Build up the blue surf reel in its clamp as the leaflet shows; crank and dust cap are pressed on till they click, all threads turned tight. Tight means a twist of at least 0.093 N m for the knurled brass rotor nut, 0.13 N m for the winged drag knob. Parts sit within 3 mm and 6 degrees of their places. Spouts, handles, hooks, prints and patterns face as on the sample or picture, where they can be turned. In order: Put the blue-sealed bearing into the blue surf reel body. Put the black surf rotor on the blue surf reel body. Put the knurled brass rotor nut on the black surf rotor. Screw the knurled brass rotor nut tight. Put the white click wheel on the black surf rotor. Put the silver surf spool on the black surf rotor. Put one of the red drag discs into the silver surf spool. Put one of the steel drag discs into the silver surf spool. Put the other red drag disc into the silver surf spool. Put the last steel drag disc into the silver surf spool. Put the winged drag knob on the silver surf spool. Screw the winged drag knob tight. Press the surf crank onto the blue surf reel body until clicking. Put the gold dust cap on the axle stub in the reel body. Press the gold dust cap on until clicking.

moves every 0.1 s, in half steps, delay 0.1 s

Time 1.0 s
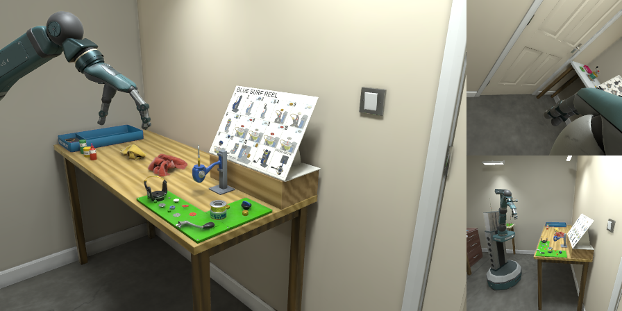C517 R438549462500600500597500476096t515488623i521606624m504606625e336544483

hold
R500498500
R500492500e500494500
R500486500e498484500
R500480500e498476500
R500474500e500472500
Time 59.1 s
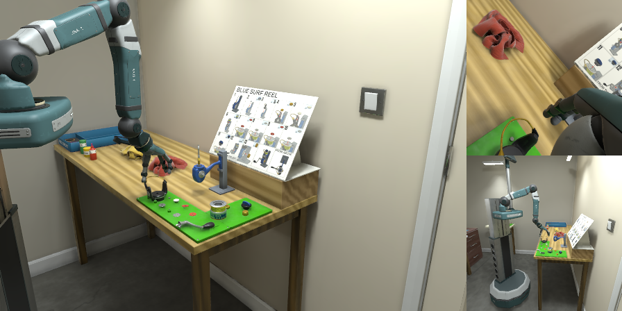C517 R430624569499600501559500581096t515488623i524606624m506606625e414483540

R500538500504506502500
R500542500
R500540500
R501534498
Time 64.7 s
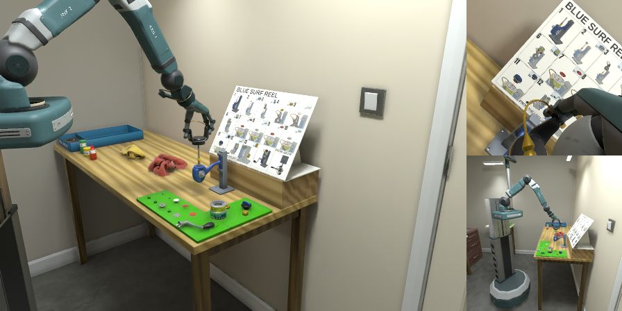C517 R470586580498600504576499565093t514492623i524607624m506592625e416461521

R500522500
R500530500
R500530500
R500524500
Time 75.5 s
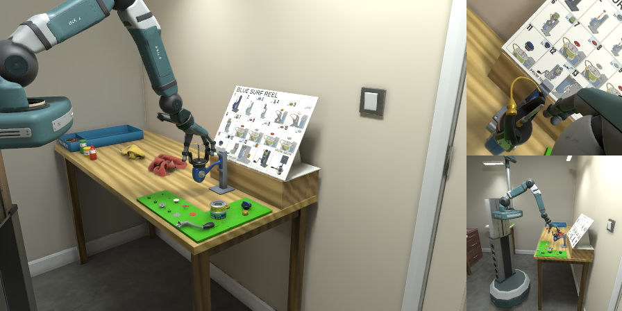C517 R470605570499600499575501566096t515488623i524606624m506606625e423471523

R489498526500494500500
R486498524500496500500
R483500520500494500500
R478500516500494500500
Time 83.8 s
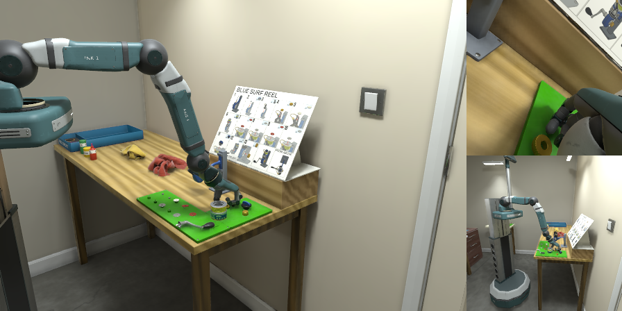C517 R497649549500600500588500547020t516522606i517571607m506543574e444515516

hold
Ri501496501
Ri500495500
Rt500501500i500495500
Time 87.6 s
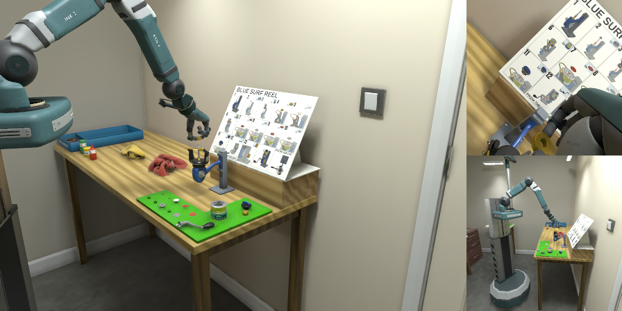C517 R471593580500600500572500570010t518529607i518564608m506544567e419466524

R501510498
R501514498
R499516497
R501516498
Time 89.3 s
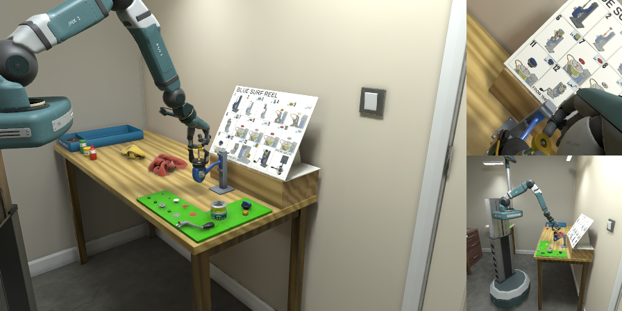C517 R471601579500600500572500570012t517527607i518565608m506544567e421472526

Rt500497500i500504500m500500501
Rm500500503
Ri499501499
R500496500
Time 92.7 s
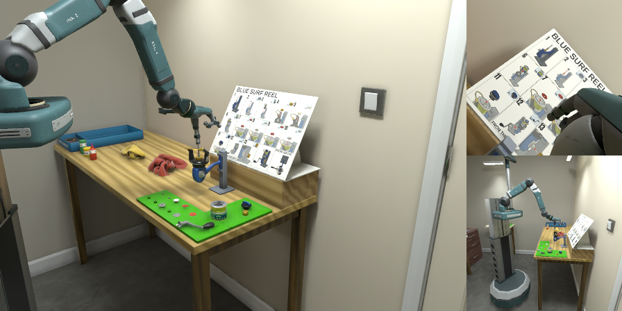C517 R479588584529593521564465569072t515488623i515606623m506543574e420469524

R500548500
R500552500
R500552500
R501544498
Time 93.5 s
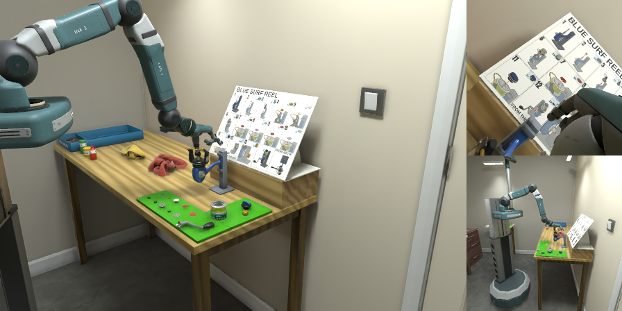C517 R479604584529593521564465569072t515488623i515606623m506543574e426482529

hold
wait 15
R502498510
R501498521502498501500
R491500522500496500500
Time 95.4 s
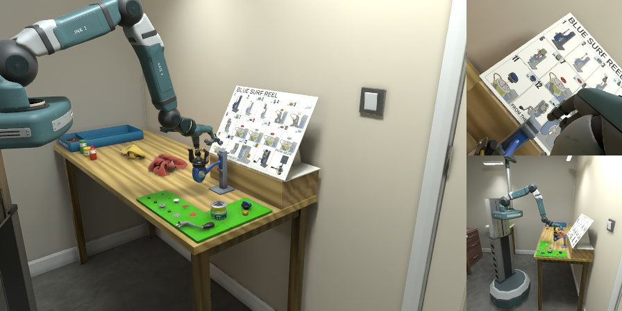C517 R480604585529593521564465569072t515488623i515606623m506543574e426482529

R481500520500494500500
R478500522t507505502
R480500526503496499500t509508504
R484500510t508511504
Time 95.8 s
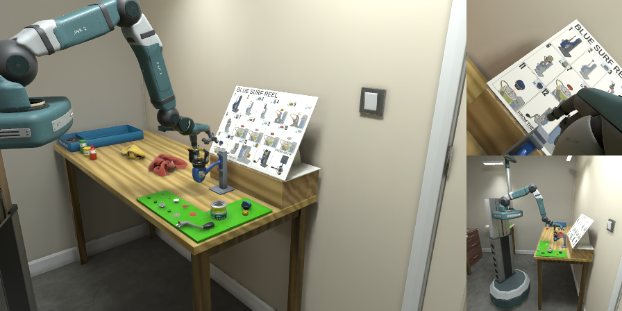C517 R476604589528594522561465571080t511480620i515606623m506543574e424482531

R487500486t504510504
R498500468500504500500t501506502
R513500462500506500500t498499500
R529500474500508500500t497497499
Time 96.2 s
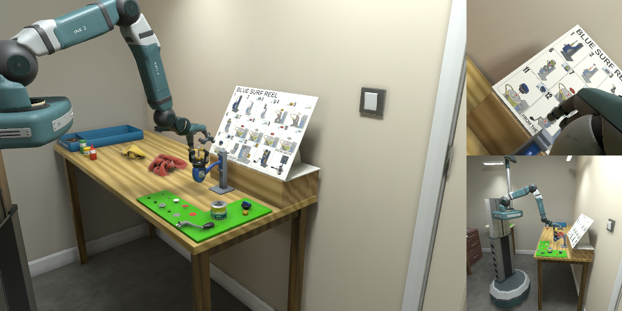C517 R474604588528593523561464571069t519491624i515606623m506543574e423482531

R535500493500506500500
R525500508t498498499
R509500518500498500500
R492498521500496500500
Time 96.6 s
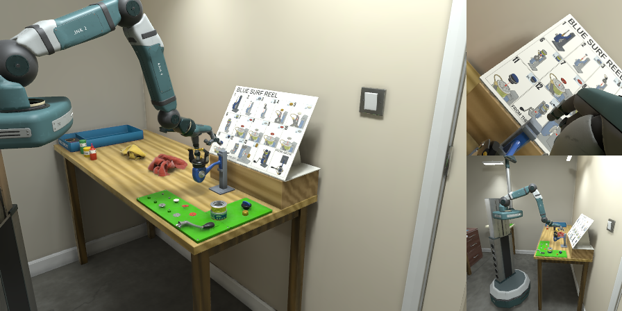C517 R479604585529593522564464568073t515486623i515606623m506543574e426482530

R481500520500496500500
R479500523500494500500t505506503
R480498526t508508503
R484498510502498501500t508511504
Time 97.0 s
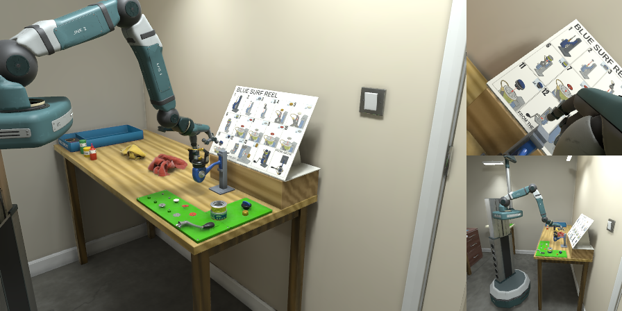C517 R476604589528593522561465571079t510481620i515606623m506543574e424483532

R487500487t505512504
R498500468500504500500t502508503
R514500464501506498500t499500500
R528500476500506500500t497496499
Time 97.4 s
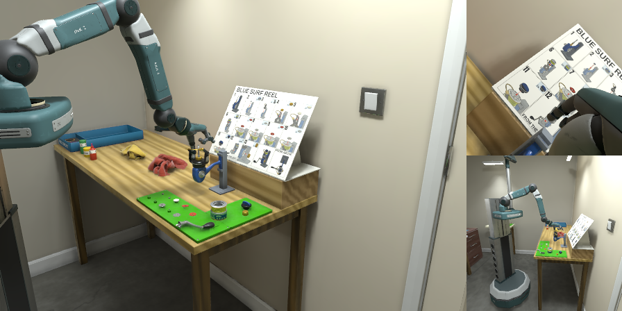C517 R474604588528593523561465571068t519492624i515606623m506543574e423481531

R536500491500506500500t495495498
R525500508500502500500t496496499
R509500518
R492500521500496500500
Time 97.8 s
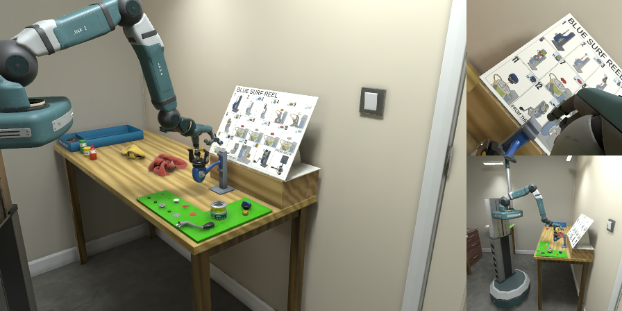C517 R479604585529593522564465568073t515487623i515606623m506543574e426482530

R481500520500494500500t502503501
R478500522500494500500t505506503
R479500523t508508504
R482500509503498499500t508511505
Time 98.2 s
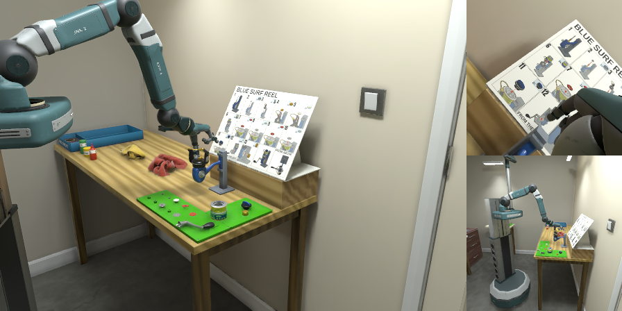C517 R476604589528594522561465571080t509480619i515606623m506543574e424482531

R486500488t505511504
R498500470500504500500t503508502
R515500463500506500500t499500500
R529500474500508500500t497497499
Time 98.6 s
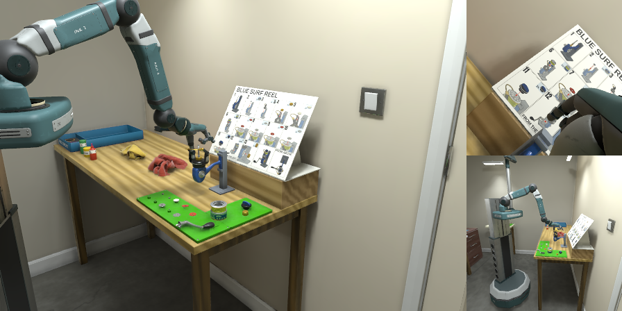C517 R473604589528593523561464571069t518491624i515606623m506543574e423482531

R536500491t496496499
R525500508t498498499
R509500518500498500500t499499500
R492500521500496500500
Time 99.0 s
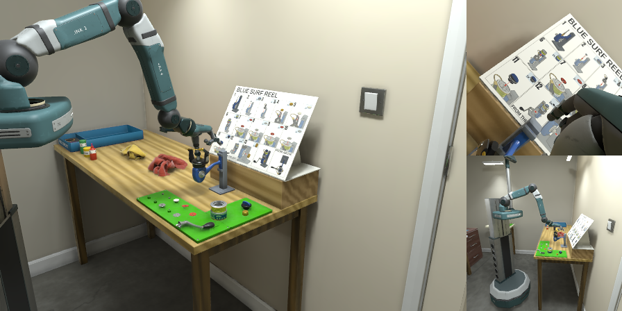C517 R479604585529593522564464568072t515488623i515606623m506543574e426482530

R481500520500496500500
R478500522500494500500t506505502
R480500526t509508504
R484498510503498499500t509511505
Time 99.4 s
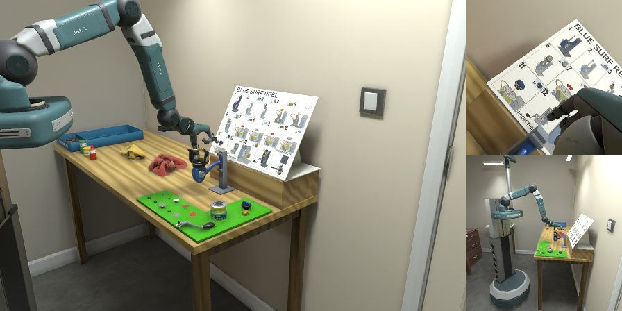C517 R476604589528593522561465571080t510480620i515606623m506543574e424482531

R487500487t505511504
R498500468500504500500t502507502
R512500463500506500500t498500500
R526500475500506500500t496496499
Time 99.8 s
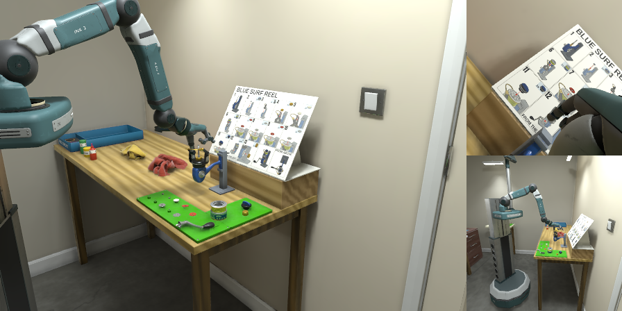C517 R474604588528593523561464571068t519492624i515606623m506543574e423482531

R535500493500506500500
R527500509
R511500519500498500500
R492498521500496500500
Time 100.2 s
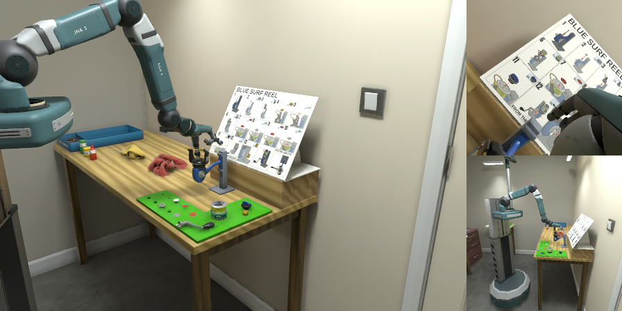C517 R479604585529593522564464568073t515486623i515606623m506543574e426482530

R479500519500496500500
R478500522500494500500t506506503
R481498524t508508504
R484500510503498499500t507511505
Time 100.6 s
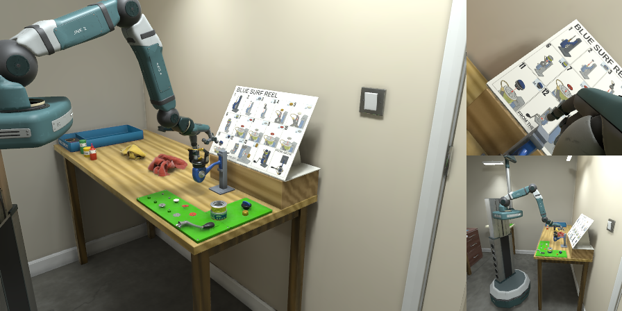C517 R476604589528593522561465571080t511480620i515606623m506543574e424482532

R486500488t504511504
R498500470500504500500t502508502
R513500462500506500500t499500500
R529500474500508500500t497496499
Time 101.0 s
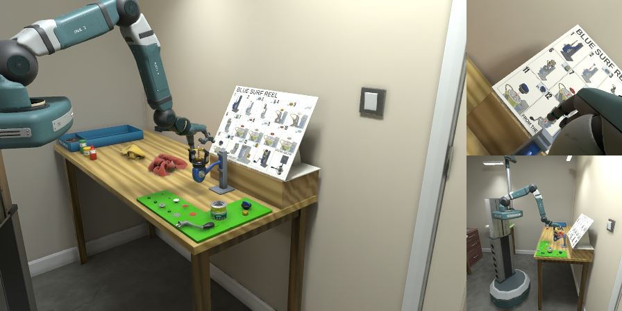C517 R474604588528593523561464571068t519492625i515606623m506543574e423482531

R535500493t496495498
R525500508
R509500518
R492498521500496500500
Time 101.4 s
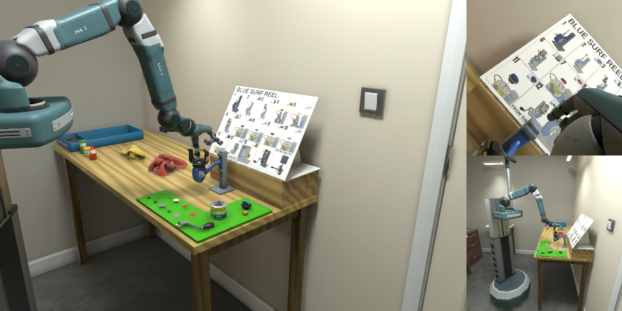C517 R479604585529593522564464569073t515486622i515606623m506543574e426482530

R481498520500494500500
R478500525500494500500t505504502
R482498527502496501500t509506503
R486498511503498499500t509509504
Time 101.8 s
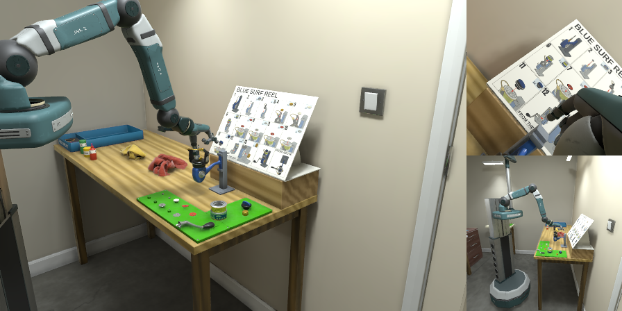C517 R476604589528594522561465571078t509482620i515606623m506543574e424482532

R487500487t506510504
R498500468500504500500t503507502
R514500464500506500500t499501500
R528500476500508500500t497497499
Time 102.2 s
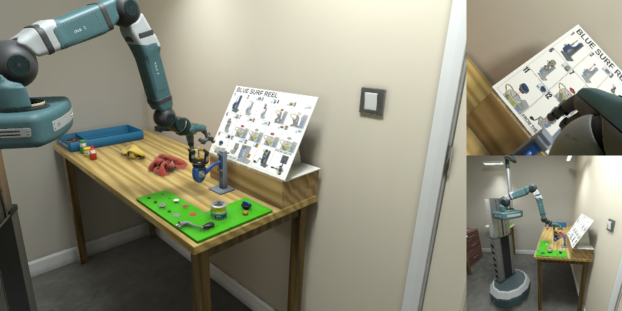C517 R474604588528593523561464571069t519491624i515606623m506543574e423481531

R534500490500506500500t496496499
R524500497
hold
hold
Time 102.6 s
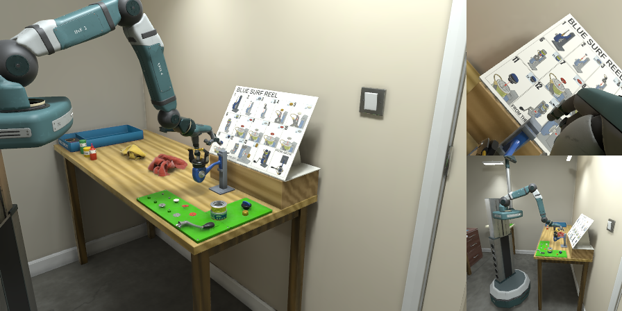C517 R479604585529593521564465568072t515488623i515606623m506543574e426482529

hold
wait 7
R502500510
R501500521500498500500
R491500522500496500500
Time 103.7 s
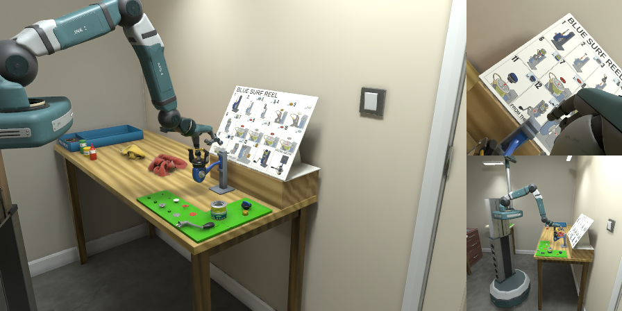C517 R480604585529593522564464568072t515488623i515606623m506543574e426482530

R481500520500496500500t503503501
R477500524502494501500t507505502
R478500525t510508504
R484498510503498499500t509510504
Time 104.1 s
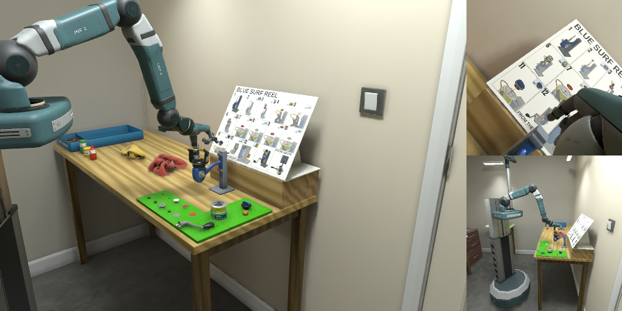C517 R477604588528593522562465571079t508481620i515606623m506543574e424483532

R487500487500500500500t504510503
R498500468500504500500t501505501
R515500463500506500500t498499500
R529500474500508500500t497496499
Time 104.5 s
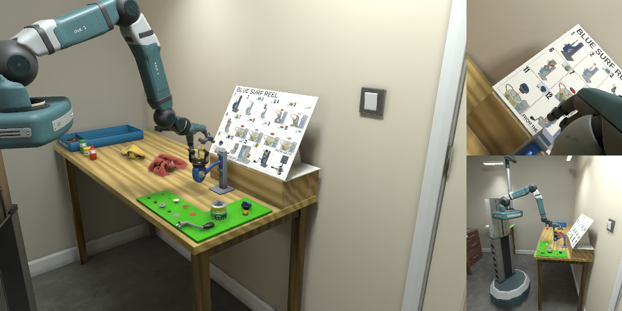C517 R474604588528593523561464571068t519492624i515606623m506543574e423481531

R535500493t497496499
R525500508
R509500518
R492500521500496500500
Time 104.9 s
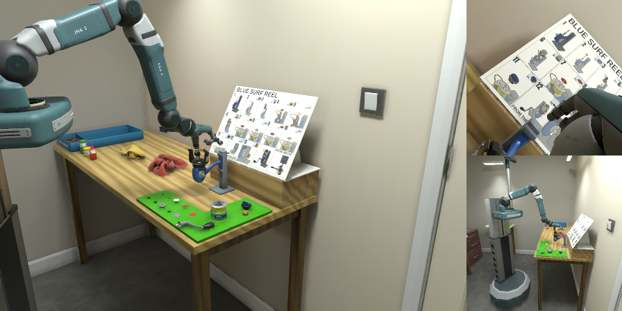C517 R479604585529593522564465569074t515486622i515606623m506543574e426482530

R481500520500494500500t502505502
R479500523500494500500t505507503
R481498524503496499500t507509504
R484498510503498499500t507512505
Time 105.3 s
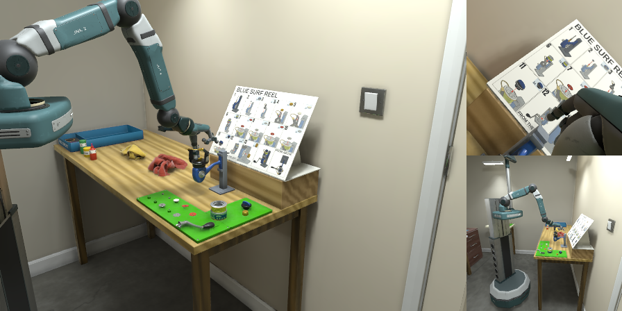C517 R476604589528594522561465571079t511480620i515606623m506543574e424482532

R486500488t504512504
R498500470500504500500t502508502
R513500462500506500500t499501500
R529500474500506500500t497496499
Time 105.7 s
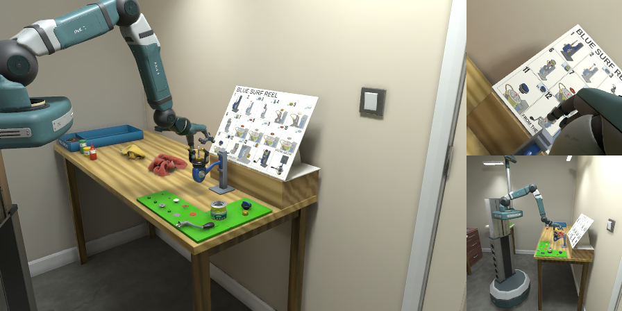C517 R474604588528593523561464571067t519493625i515606623m506543574e423482531

R535500493500506500500t496495499
R525500508500502500500t496496499
R509500518
R492500521500496500500
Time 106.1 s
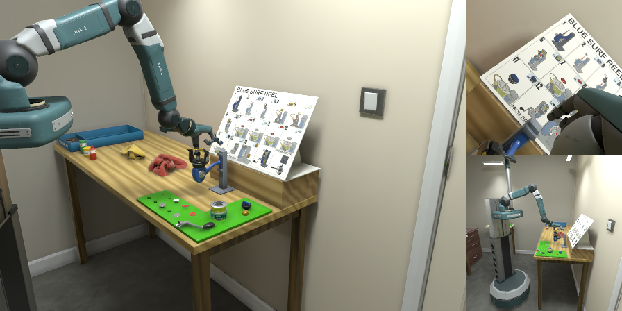C517 R479604585529593522564465568072t516488623i515606623m506543574e426482530

R481500520500494500500t501504501
R478500522500494500500t505506502
R480500526t508508504
R482500509503498499500t508511505
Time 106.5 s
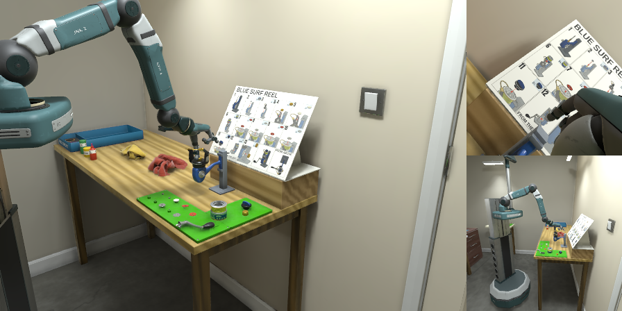C517 R476604589528593522561465571080t509480619i515606623m506543574e424482531

R487502487t506512505
R498502470500504500500
R514500464500506500500t499500500
R527498473500508500500t497497499
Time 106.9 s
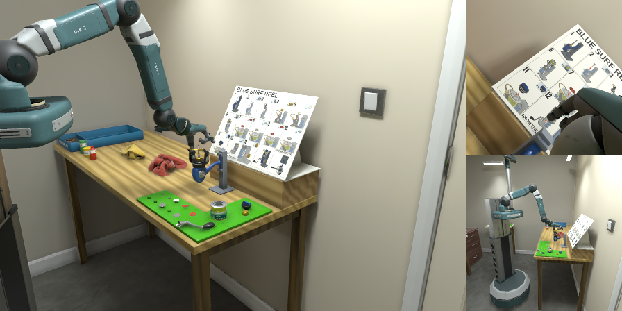C517 R474604588528593523561464571068t519492624i515606623m506543574e423482531

R536500491t496496499
R527500509
R509500518
R490498520500496500500
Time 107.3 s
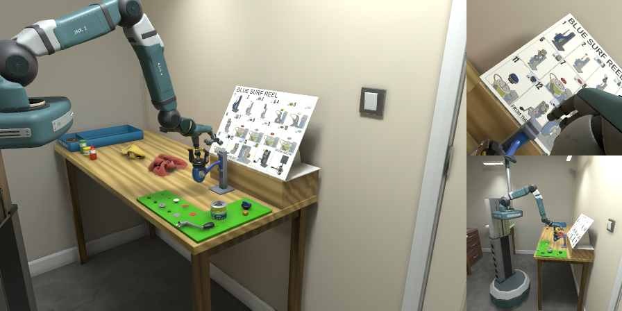C517 R479604585529593522564465569073t515486623i515606623m506543574e426482530

R479500519500494500500
R478500525500494500500t506505502
R480500526t509507503
R484500510503498499500t509511505
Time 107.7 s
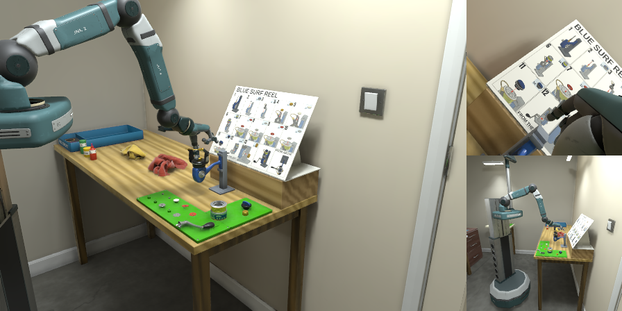C517 R476604589528594522561465571080t509480619i515606623m506543574e424482532

R487500487t505511504
R498500468500504500500t502507503
R513500462500506500500t499500500
R526500475500508500500t498496499
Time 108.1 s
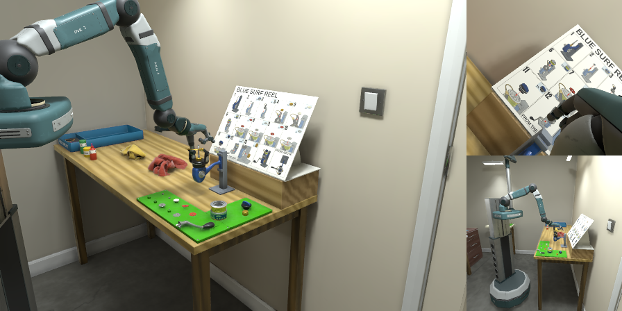C517 R474604588528593523561464571068t519492624i515606623m506543574e423482531

R535500493t496496499
R527500509
R511500519
R492500521500496500500
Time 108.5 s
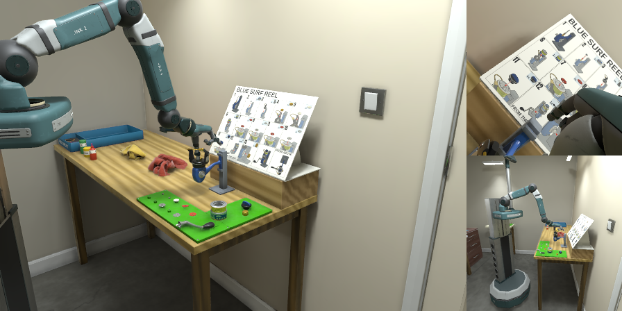C517 R479604585529593522564465569073t515486623i515606623m506543574e426482530

R479500519500496500500
R478500522500494500500t506506503
R481498524t508508504
R484500510503498499500t510511505
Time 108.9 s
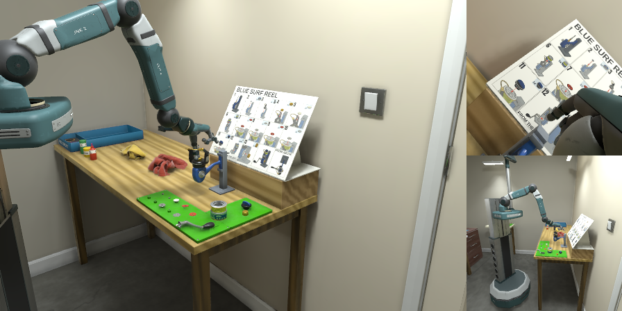C517 R476604589528594522561465571079t508481620i515606623m506543574e424482531

R486500488t509513505
R498502470500504500500t505510503
R515500463500506500500t499501500
R527500473500508500500t497496499
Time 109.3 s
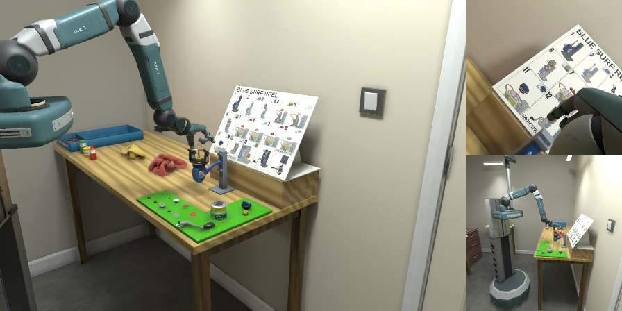C517 R474604588528593523561464571068t519492624i515606623m506543574e423482531

R534500490500506500500t495495498
R525500499t500496499
Rt498498499
Rt499500500
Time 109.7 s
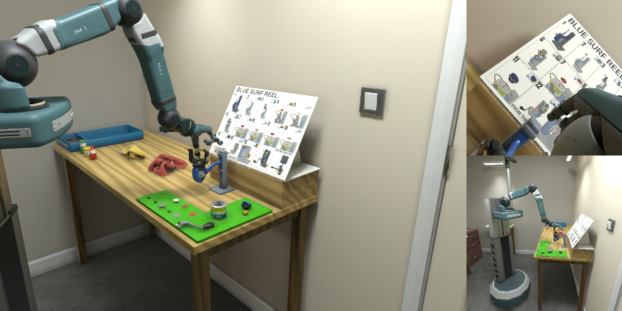C517 R479604585529593521564465568072t516488623i515606623m506543574e426482529

hold
hold
hold
hold
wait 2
